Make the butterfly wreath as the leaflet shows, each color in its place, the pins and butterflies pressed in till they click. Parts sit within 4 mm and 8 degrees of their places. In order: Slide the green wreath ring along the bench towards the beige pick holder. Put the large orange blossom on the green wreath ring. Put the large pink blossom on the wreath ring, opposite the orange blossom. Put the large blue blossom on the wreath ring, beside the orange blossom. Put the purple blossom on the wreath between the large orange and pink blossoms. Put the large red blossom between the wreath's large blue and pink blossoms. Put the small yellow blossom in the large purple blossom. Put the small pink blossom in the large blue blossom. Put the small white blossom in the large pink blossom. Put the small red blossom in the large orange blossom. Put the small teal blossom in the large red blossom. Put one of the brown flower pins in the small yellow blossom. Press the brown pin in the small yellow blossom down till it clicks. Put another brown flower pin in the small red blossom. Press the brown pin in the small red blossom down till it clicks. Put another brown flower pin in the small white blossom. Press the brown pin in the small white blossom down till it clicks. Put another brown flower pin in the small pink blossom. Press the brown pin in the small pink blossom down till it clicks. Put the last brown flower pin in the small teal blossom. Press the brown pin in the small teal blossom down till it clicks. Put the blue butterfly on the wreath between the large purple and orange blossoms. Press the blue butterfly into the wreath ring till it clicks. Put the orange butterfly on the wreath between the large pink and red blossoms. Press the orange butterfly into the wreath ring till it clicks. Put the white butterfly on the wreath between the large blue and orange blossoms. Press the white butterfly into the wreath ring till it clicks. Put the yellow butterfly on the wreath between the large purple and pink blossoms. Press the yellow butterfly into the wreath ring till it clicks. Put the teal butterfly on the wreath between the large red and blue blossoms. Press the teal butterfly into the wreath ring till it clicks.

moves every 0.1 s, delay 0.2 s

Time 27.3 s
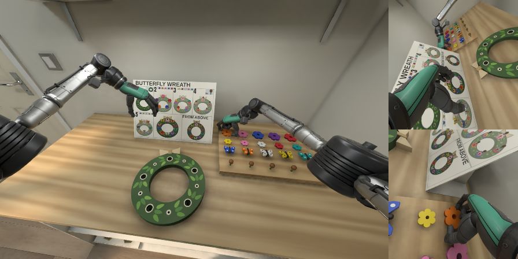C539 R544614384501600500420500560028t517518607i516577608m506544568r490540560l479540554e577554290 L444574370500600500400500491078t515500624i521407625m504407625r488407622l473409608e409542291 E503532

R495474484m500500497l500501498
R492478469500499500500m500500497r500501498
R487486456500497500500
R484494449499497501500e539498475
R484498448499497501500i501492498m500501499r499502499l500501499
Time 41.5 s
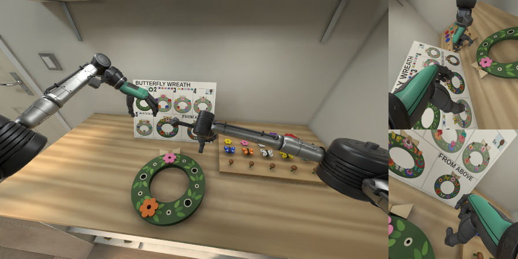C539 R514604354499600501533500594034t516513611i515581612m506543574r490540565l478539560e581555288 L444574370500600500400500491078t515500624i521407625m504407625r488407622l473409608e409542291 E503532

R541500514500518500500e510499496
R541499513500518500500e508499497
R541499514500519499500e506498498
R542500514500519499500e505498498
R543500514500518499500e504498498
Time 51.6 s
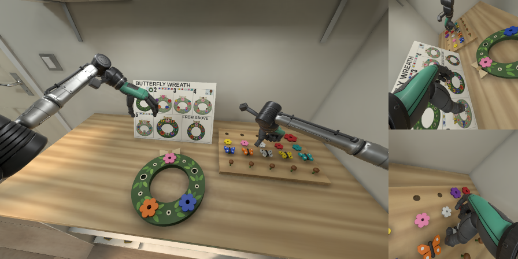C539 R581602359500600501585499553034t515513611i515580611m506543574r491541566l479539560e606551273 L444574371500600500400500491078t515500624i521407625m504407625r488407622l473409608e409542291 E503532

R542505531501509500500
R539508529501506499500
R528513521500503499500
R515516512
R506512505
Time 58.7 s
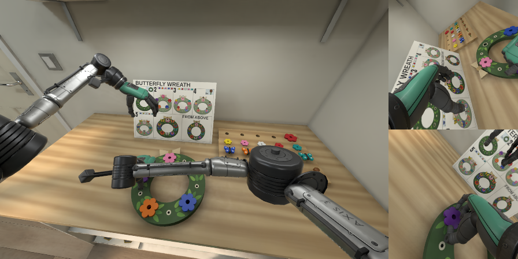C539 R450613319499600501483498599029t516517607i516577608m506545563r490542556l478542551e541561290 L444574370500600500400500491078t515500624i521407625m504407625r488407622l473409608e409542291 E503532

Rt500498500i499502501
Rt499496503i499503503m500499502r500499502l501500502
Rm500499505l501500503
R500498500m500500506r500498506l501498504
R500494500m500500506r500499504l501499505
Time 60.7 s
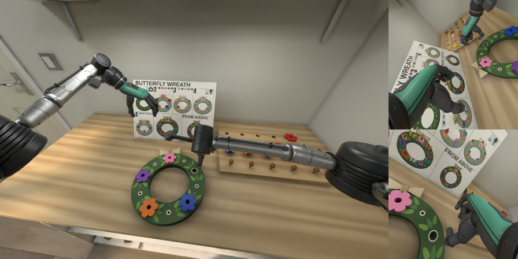C539 R513604339499600502530498595034t515513610i515581611m506544574r490540566l479539559e587555285 L444574370500600500400500491078t515500624i521407625m504407625r488407622l473409608e409542291 E503532

R553500516500516500500e522496487
R553500517500516499500e520496487
R553500516500515499500e518496488
R553501516500515500500e516496488
R553499517500516500500e514496489
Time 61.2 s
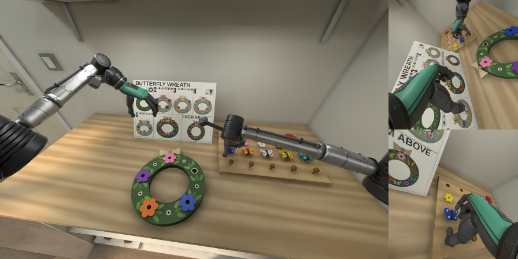C539 R539604347500600502554499584034t515513610i515581611m506544574r490540566l479539559e597554280 L444574371500600500400500491078t515500624i521407625m504407625r488407622l473409608e409542291 E503532

R553499516500515499500e511496491
R552500515500514499500e510497492
R553499516500514500500e508496494
R553500517500514500500e506496495
R553500516501513499500e504497497
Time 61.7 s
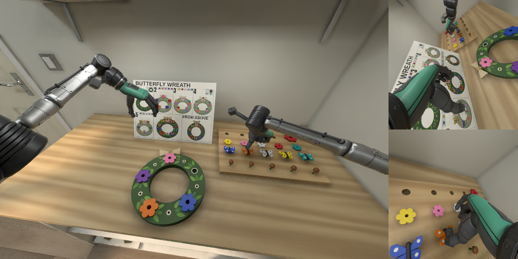C539 R571604357500600501577499564034t515513610i515581611m506544574r490540566l479539559e605551273 L444574371500600500400500491078t515500624i521407625m504407625r488407622l473409608e409542291 E503532

R552500516501512499500e503497498
R553500516500511500500
R553499516500510500500
R553499516501508499500
R552502516501506499500
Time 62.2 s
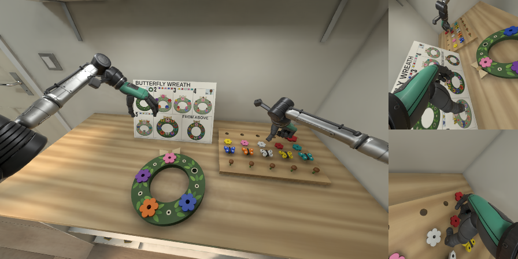C539 R600604366500600501589500545034t515513610i515581611m506544574r490540566l479539559e606550273 L444574370500600500400500491078t515500624i521407625m504407625r488407622l473409608e409542291 E503532

R549504515
R536509512501501499500
R522512507
R510509504
hold
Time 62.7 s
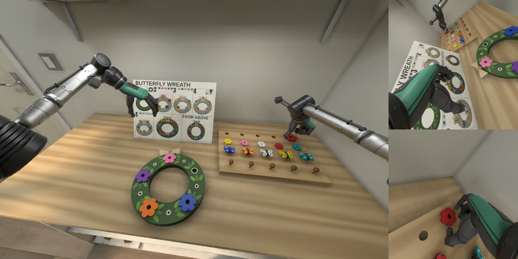C539 R623607372501600501592499539034t515513610i515581611m506544574r490540566l479539559e602551276 L444574370499600500400500491078t515500624i521407625m504407625r488407622l473409608e409542291 E503532

R499499500500500500500
hold
hold
hold
R499508499
R499515499t501503497i501498496e498502501
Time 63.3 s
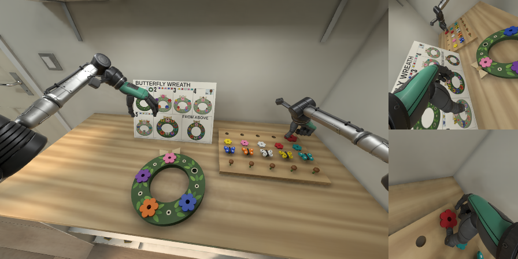C539 R623608373501600501592499539034t515513610i515581611m506544574r490540566l479539559e602551277 L444574370500600500400500491078t515500624i521407625m504407625r488407622l473409608e409542291 E503532

R499513499500500501500t501505496i501496496
R500505500i501496497
R501503499t500505498i500496499
R500503499t500501500i500499500
Rt500503500i501496499m500500499r500500499l500500499
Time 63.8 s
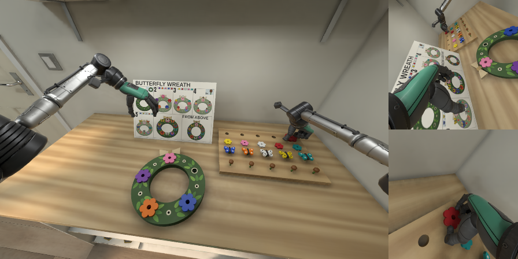C539 R623613373500600501592499539028t516517607i516577608m506544574r490540566l479539559e601552277 L444574370500600500400500491078t515500624i521407625m504407625r488407622l473409608e409542291 E503532

Rt500505499i501494498m500500497r500500497l500500497
Rt500506499i501493498l501500497
Rm500500497r500500497
R501501500m500500497r500500497l501501497
Rm500500497
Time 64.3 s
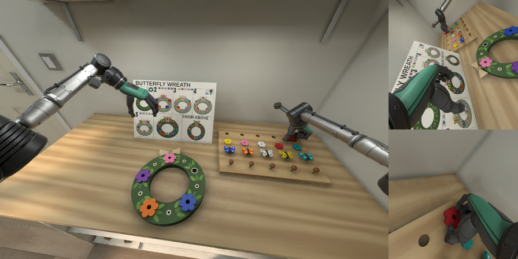C539 R623613373500600501592499540027t516518607i516577607m506544572r490540563l479539557e601552277 L444574370500600500400500491078t515500624i521407625m504407625r488407622l473409608e409542291 E503532

R501500500m500500497r500500497
R501494500m500500497r500501497l500500498
R499487500
R494477497500499500500m500500497r500501497l500500498
R485472494500496500500
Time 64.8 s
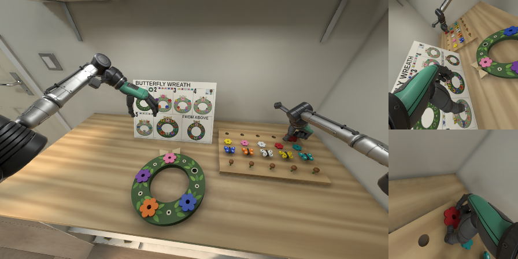C539 R623612373500600501592500540028t517518607i516577607m506544567r490541559l479540553e602551277 L444574370500600500400500491078t515500624i521407625m504407625r488407622l473409608e409542291 E503532

R470476489500493500500
R457485484500490500500m500501498r500501499l500501499
R451493481500487500500
R450498480500485500500e511498488
R449500480499484500500e508497491
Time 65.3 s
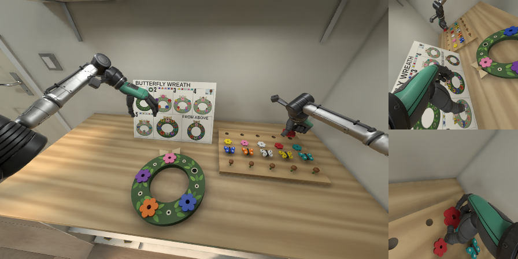C539 R608601367500600502586499550028t516518607i516577607m506544564r490542557l478540551e610549270 L444574370500600500400500491078t515500624i521407625m504407625r488407622l473409608e409542291 E503532

R449500481499483501500
R449500481499482501500
R450500481500482501500
R451500481500481500500
R452500482499481500500e499500501
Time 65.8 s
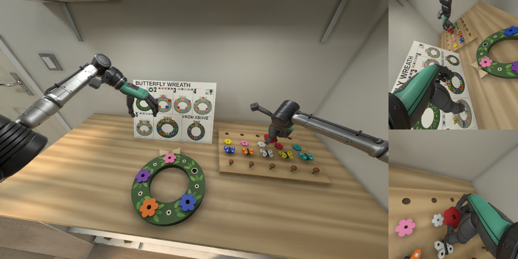C539 R584601358500600502569499572028t516518607i516577607m506545563r490542556l478541551e612549266 L444574370500600500400500491078t515500624i521407625m504407625r488407622l473409608e409542291 E503532

R452500482499482501500e497499504
R453499482500482501500
R452500482500481500500
R451500482499481500500
R451499481499482501500
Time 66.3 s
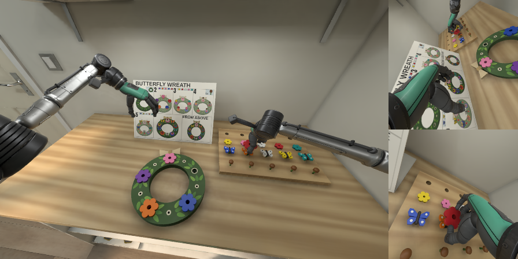C539 R555601346500600502537499593028t516518607i516577607m506545563r490542556l478541551e611550268 L444574371500600500400500491078t515500624i521407625m504407625r488407622l473409608e409542291 E503532

R450499481500483501500e488502513
R450500481500484500500e485502516
R450500481500485500500e481504517
R449500481500486500500e478506518
R450501481500487501500e475506518
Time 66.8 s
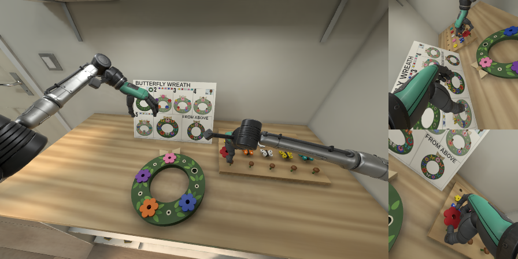C539 R530601337500600501508499600028t516518607i516577607m506545563r490542556l478541551e605552273 L444574370499600500400500491078t515500624i521407625m504407625r488407622l473409608e409542291 E503532

R452507481500490501500e472509517
R456513483500494500500e471511516
R470519488500497500500
R486519494
R496512498
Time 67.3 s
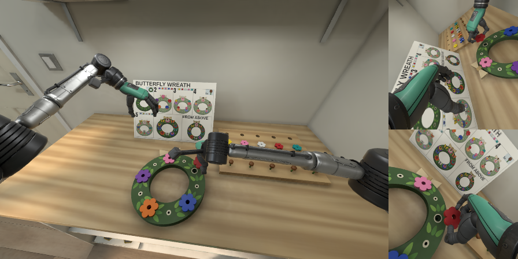C539 R502605326500600501487499599028t516518607i516577607m506545563r490542556l478541551e589558284 L444574370500600500400500491078t515500624i521407625m504407625r488407622l473409608e409542291 E503532

hold
hold
hold
R500500500
hold
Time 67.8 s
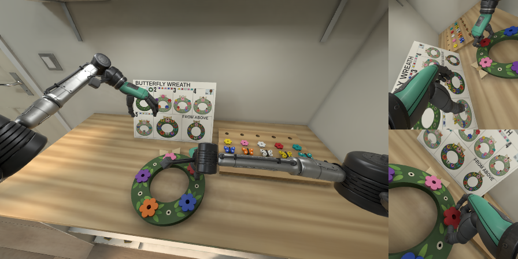C539 R500610326500600501486499599028t516518607i516577607m506545563r490542556l478541551e588559284 L444574370500600500400500491078t515500624i521407625m504407625r488407622l473409608e409542291 E503532

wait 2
R500501500499499500500
R500503500499498501500
R500505500
R500507499
R499506499
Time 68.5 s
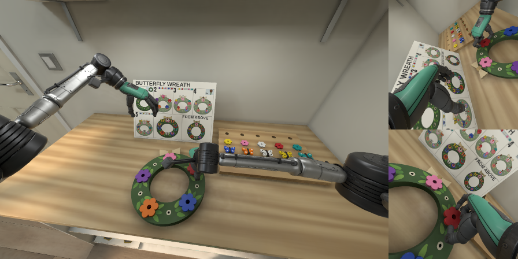C539 R500611326499600500485500599028t516518607i516577607m506545563r490542556l478541551e588560283 L444574370500600500400500491078t515500624i521407625m504407625r488407622l473409608e409542291 E503532

R500504499t500505499i501495499r500501499l500501500
R500501500t500502500i500498500r500501500
R500498500t500499500i500501500r500499500l500499500
R500497500r500499500l500499500
Rt500498501i500502502
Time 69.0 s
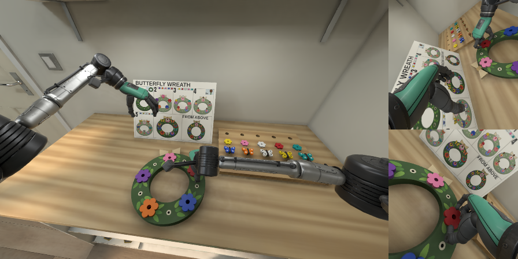C539 R500613326499600500485500599029t516517607i516577608m506545563r490543556l478541551e588561283 L444574370500600500400500491078t515500624i521407625m504407625r488407622l473409608e409542291 E503532

Rt499497502i499503504
Rt499497502i499502502m500499505r500499504l501500501
R500499500i499501501m500500506l501499505
R500494500m500500507r500499507l501499504
R501488501500499500500t501503498i501497497m500500508r500499507l500499507
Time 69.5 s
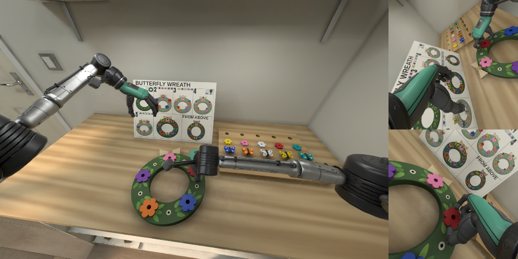C539 R500613326499600500485500599033t516514609i515580610m506544565r490541558l478541552e588560283 L444574370500600500400500491078t515500624i521407625m504407625r488407622l473409608e409542291 E503532

R509483509500496500500t501505497i501495497
R519482518500492500500
R528488526500487500500t500501500i500499500e524483490
R532494531499483500500t500504499i501496499m500500498r499501499l501500499
R531498531500482500500t500501500i500499500m500500499r499500500l501500500
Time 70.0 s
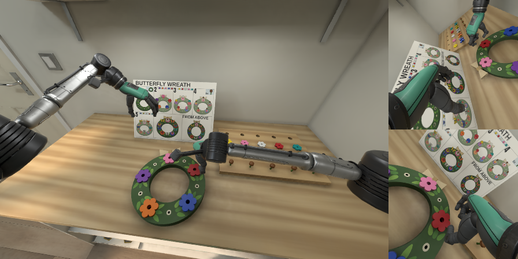C539 R507605333499600500473500596027t516518606i516576608m506544575r491540566l478539559e595555281 L444574370500600500400500491078t515500624i521407625m504407625r488407622l473409608e409542291 E503532

R529499528500481500500t500503499i500497499m500500499r500500499l500500499
R528500527500481500500t500499500i500501500m500500501r500500501l500500501
R528500528501481500500
R529500528501481500500
R530500529501481500500
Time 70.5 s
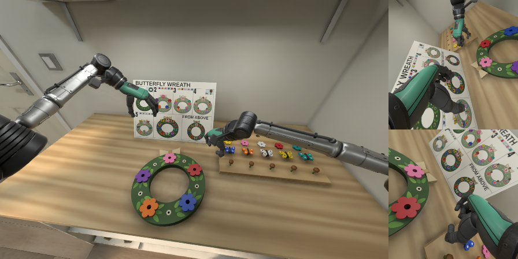C539 R523605349500600499441501581024t516520606i517574607m506544574r490540566l479539559e603550276 L444574370500600500400500491078t515500624i521407625m504407625r488407622l473409608e409542291 E503532

R533502532501482500500
R533505532501484500500
R525509525501490500500
R516512516500496500500
R508508507
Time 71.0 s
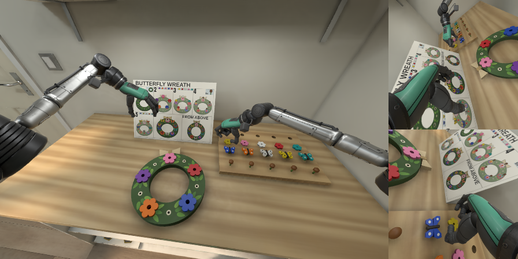C539 R539607365500600500421500561025t516519606i517575607m506544574r490540566l479539560e599552279 L444574370499600500400500491078t515500624i521407625m504407625r488407622l473409608e409542291 E503532

R502503501
hold
hold
hold
R501507500501499500500
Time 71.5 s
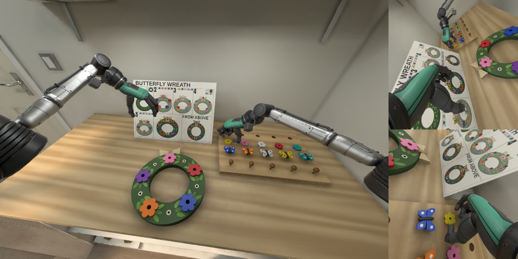C539 R541609367500600500420500560025t516519606i517575607m506544574r490540566l479539560e598553279 L444574370500600500400500491078t515500624i521407625m504407625r488407622l473409608e409542291 E503532

R501514500t500502500i500498500e498504501
R500513500t500505500i500496500e498502501
R499507500i500496500
R499503500t501503500i501496501
Ri501496501
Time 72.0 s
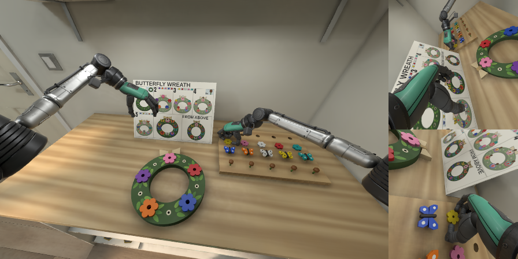C539 R542614367500600501420500560020t516523606i517571607m506544574r490540566l479539560e597555279 L444574370500600500400500491078t515500624i521407625m504407625r488407622l473409608e409542291 E503532

Rt500496500i500496501
R500501499i500495500
Rt500501500i500499500
Rt500506499i500498499m500500498r500500498l500500498
Rt501508498i501496498m500500497r500500497l501500497
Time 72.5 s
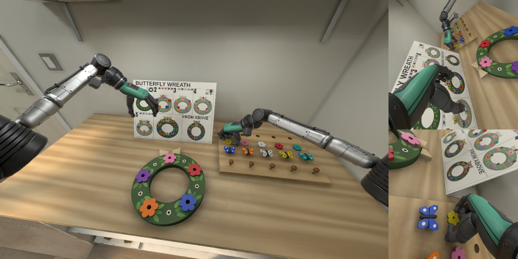C539 R541614367500600501420500560020t517520606i517567607m506544574r490540566l479539560e597555279 L444574370500600500400500491078t515500624i521407625m504407625r488407622l473409608e409542291 E503532

Ri501495498
Rt500506499i501493498m500500497r500500497l501501497
Ri501494498m500500497r500500497
R500500500m500500497l500500498
R500495500m500500497r500500497l500500498
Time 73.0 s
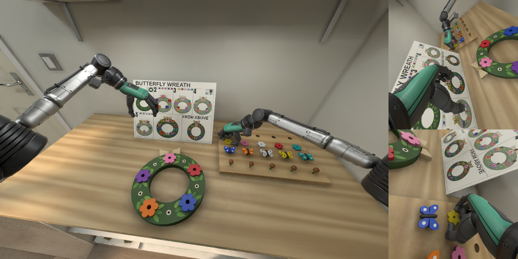C539 R542614367500600501420500560017t517524607i517568607m507544570r490540562l479540556e597555279 L444574371500600500400500491078t515500624i521407625m504407625r488407622l473409608e409542291 E503532

R499488499
R492479496t500504498m500500497r500501497l500501498
R483475491500499500500m500500497r500501497l500501498
R469480484500498500500m500500497l500501498
R458488479500497500500m500501497r500501498l500501498
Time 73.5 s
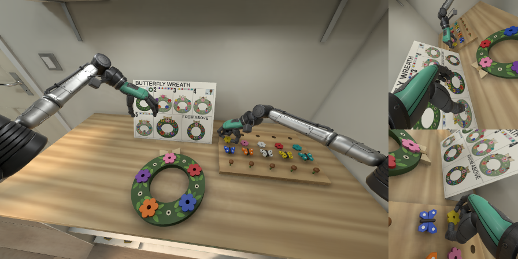C539 R539608366500600501420500560017t517524607i517568607m507544566r490540559l478541553e598553279 L444574370500600500400500491078t515500624i521407625m504407625r488407622l473409608e409542291 E503532

R452495476499496500500e493496506
R451498475499496500500t500505498i501493498r500502499e490497508
R452499475500495500500e488499509
R452499474500495500500t499505498e485501509
R452499474500495501500i501493497r499501500e482501510
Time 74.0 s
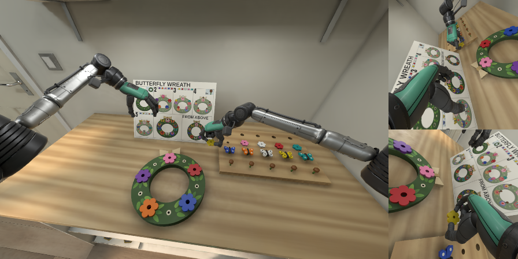C539 R513604352501600500415500553017t517524607i517568608m507545563r490542556l478542551e594550283 L444574370500600500400500491078t515500624i521407625m504407625r488407622l473409608e409542291 E503532

R452499475500495501500
R452500475500495500500
R452500475500495500500
R452500475500496500500
R452500475500496500500e470500511
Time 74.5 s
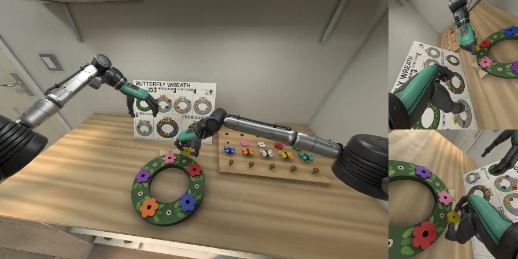C539 R487604339500600500411500545017t517524607i517568608m507545563r490543556l478542551e582552289 L444574371500600500400500491078t515500624i521407625m504407625r488407622l473409608e409542291 E503532

R452499475500496501500e468499510
R452499475500496501500
R453501475500497500500
R456505476500498500500
R467509482
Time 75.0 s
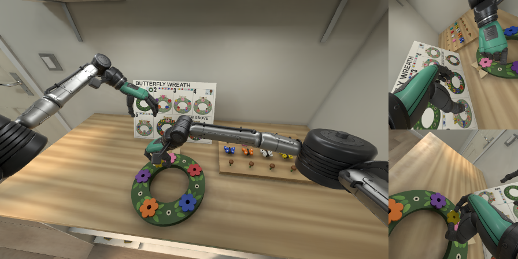C539 R460605325500600500408500539017t517524607i517568608m507545563r490543556l478542551e564552293 L444574371500600500400500491078t515500624i521407625m504407625r488407622l473409608e409542291 E503532

R480511489
R491508495
hold
hold
hold
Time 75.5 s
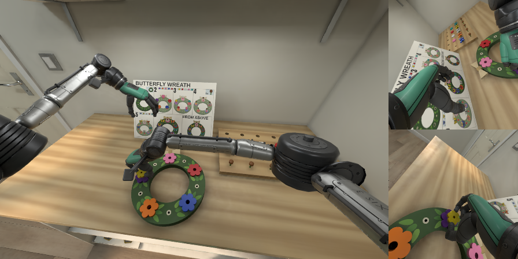C539 R450609320500600500407500538017t517524607i517568608m507545563r490543556l478542551e555555293 L444574371500600500400500491078t515500624i521407625m504407625r488407622l473409608e409542291 E503532

hold
R500501501496499503500
R501502501493497506500
R501505501495498505500
R501506501
R500506500
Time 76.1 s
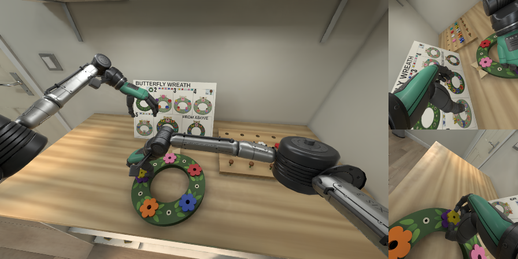C539 R450610320494600493407497536017t517524607i517568608m507545563r490543556l478542551e557558292 L444574371500600500400500491078t515500624i521407625m504407625r488407622l473409608e409542291 E503532

R500505499t499504498i501495498
Rt500501499i500498499e500498501
R500499500t500499500i500501500
Rt500498500i500501500
Rt500497500i500502500
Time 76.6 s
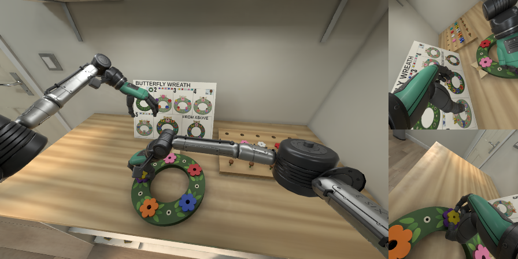C539 R450612320494600493407497536017t517524607i517568608m507545563r490543556l478542551e557558292 L444574370500600500400500491078t515500624i521407625m504407625r488407622l473409608e409542291 E503532

Rt500497500i500503500
Ri500503500m500500501r500499501l500500501
R500499500m500499505r500498503l500498504
R500494500t500501500m500499506r501497505l500499503
R503489501t499499500i499503500m500500506r500498506l501498505
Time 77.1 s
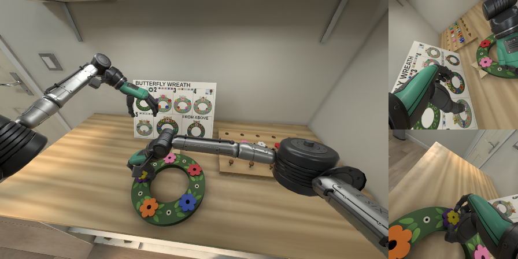C539 R450611320494600493407497536023t517520607i517572608m507545564r490542557l478541552e557558292 L444574370500600500400500491078t515500624i521407625m504407625r488407622l473409608e409542291 E503532

R514486505m500500506r500500504l501500503
R527485510500501500500m500500505r500500504l500500503
R540490516500502499500m500499504r500500502l500500502
R548496519500503499500r500500502e538494495
R551499520501503499500r500500502l501500501
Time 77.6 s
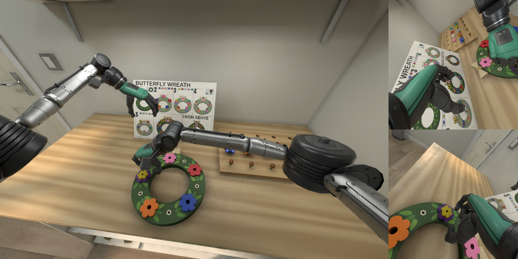C539 R458605323494600494407497537025t516520607i516575608m507544573r490540564l478540557e562555293 L444574370500600500400500491078t515500624i521407625m504407625r488407622l473409608e409542291 E503532

R551500520501504499500l501500501
R551500520501504499500
R551500520500504499500
R551500520500505498500l500499501e530494487
R551500520501505498500e528493486
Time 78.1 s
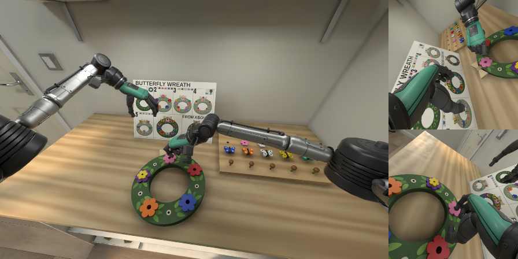C539 R489605335495600496410498544025t516519607i516575608m507543574r490540566l479540559e586554286 L444574370500600500400500491078t515500624i521407625m504407625r488407622l473409608e409542291 E503532

R551499520501505498500e525495485
R551500520501505498500e523496485
R551500520501505499500e520497486
R551500521501504499500e517499487
R551500520501504498500e515497488
